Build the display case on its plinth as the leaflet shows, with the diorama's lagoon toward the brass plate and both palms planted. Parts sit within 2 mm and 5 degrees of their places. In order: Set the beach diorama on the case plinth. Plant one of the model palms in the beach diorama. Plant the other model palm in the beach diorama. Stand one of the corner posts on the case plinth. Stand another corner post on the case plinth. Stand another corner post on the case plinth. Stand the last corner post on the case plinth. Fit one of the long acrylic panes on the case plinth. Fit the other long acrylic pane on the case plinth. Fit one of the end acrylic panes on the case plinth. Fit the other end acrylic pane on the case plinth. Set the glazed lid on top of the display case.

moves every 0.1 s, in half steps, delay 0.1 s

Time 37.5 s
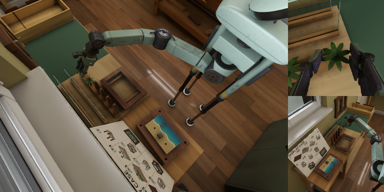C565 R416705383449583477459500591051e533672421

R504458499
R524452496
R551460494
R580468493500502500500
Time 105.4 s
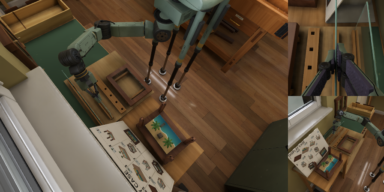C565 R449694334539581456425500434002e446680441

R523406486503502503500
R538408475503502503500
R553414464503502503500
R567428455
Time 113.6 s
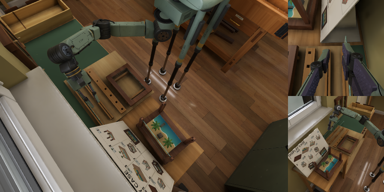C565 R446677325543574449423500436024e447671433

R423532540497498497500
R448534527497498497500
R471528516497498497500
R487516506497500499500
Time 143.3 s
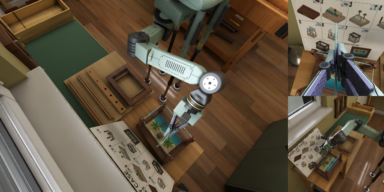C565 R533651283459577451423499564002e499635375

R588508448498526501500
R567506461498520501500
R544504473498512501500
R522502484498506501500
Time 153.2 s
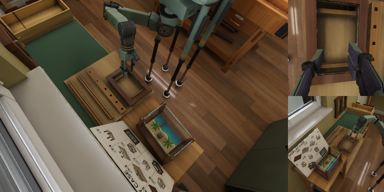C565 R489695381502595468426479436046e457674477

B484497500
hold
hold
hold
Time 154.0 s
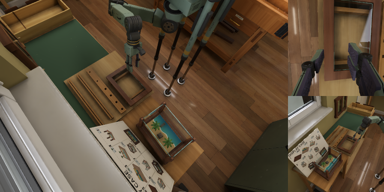C565 R494695388502595468426479436046e463674484

R519526487507504516500
R527538481510506524500
R531542477512508525500
R527542481512508523500
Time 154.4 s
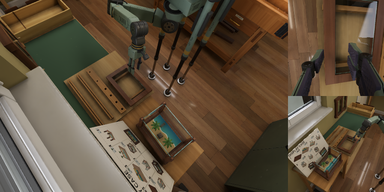C565 R497699385491596472427475437046e462669478

R522542484509506520500
R514542491506502511500
R505538496
R502522499500500500500
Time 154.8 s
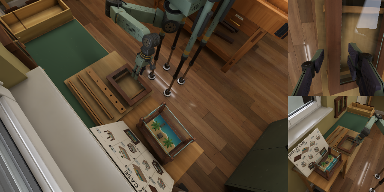C565 R502708382477595480428469438046e462662466

R500508500
hold
hold
R500498500500500500460
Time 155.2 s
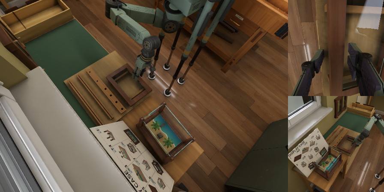C565 R502711382477595480428469438046e462663465

R500498500500500500460
R500500500500500500460
R500500500500500500460
hold
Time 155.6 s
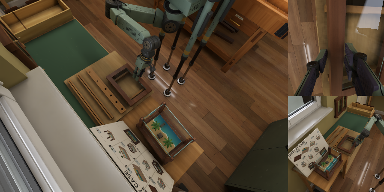C565 R502711382477595479428469438030e462663465

hold
hold
hold
R502498499
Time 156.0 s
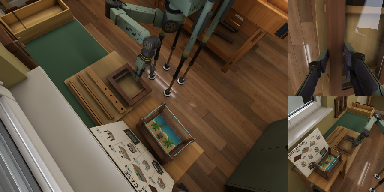C565 R502711382477595479428469438028e462663465

R504476494
R508448487
R520424470498500501500
R531414454
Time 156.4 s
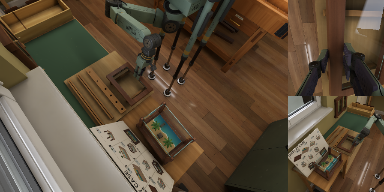C565 R503704380478595480428470438028e462660464

R536412442496502499500e519450429
R539414439e523454427
R541418438496500499500
R543422438
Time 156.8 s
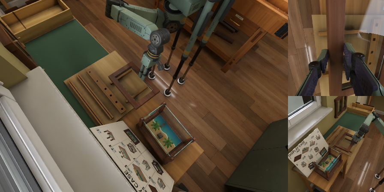C565 R511686368479596480427471439028e466650449

R543426433496500499500
R548428428494502500500
R549438425
R552448422
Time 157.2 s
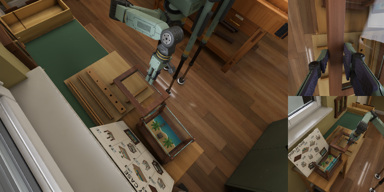C565 R521671354480595478426470440028e474639434

R557466416496502501500
R559482411
R561496409499502503500e567496415
R559506409
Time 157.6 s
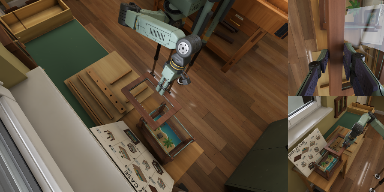C565 R531665338479595478425470441028e488633417

R559514409499502503500
R559518409499502504500
R556522414499502504500
R552524420499502504500
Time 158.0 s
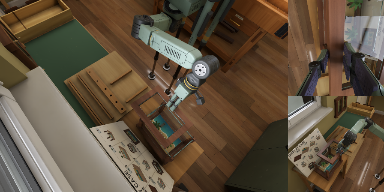C565 R544667319478596481424471441028e504634400

R539520439499502504500
R525514460
R512506479
hold
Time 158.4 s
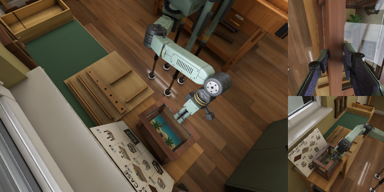C565 R553671306476595482424470442028e519637390

R499500498
hold
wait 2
R500500500499500503500
R501506502
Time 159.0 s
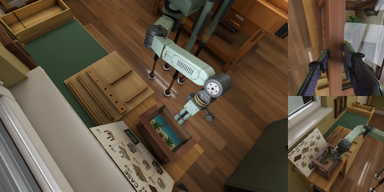C565 R553672305476595481424470442028e519638389

R503508503
R501510502
R501510502
R500510500
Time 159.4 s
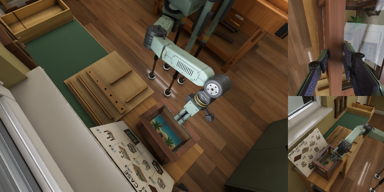C565 R553674305476595481424469442028e519638389

R500508500
R500508500
R501510502
R500508500
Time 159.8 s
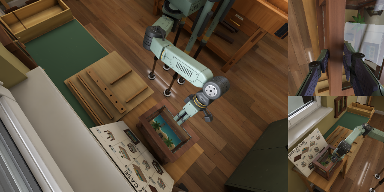C565 R553677305476595481424469442028e518639389

R500504500
hold
hold
R500502500498500501540
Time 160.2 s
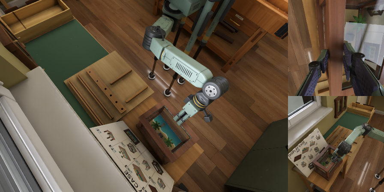C565 R553677305475595481425469442028e518639389

R500502500500500500540
R499502498500500500540
R500500500500500500540
R500500500500500500540
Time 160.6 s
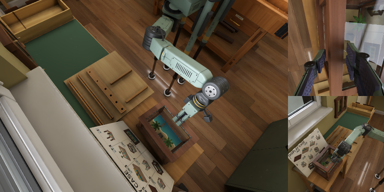C565 R553678305475595481425469442044e518640389

R500500500500500500540
R500496500500500500540
R506472504500500500540
R514444510500500500540
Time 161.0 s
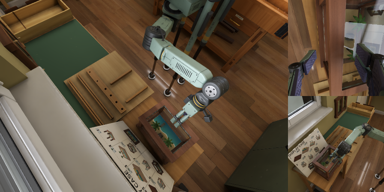C565 R553677305475595481425469442079e518640389

R538430527500500500537
R559436546
R575446557
R576454559
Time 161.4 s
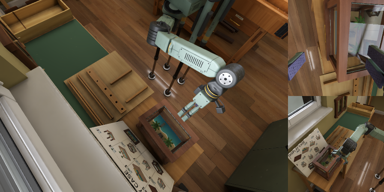C565 R562663312476595481425469442114e522633390

R559468546
R539476529
R520488515
R508494506500500500500
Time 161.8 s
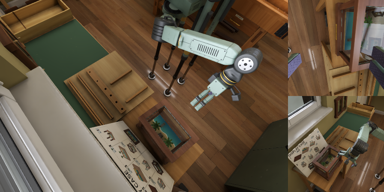C565 R574657321475595481425469442120e527628392

hold
hold
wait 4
R499502498
hold
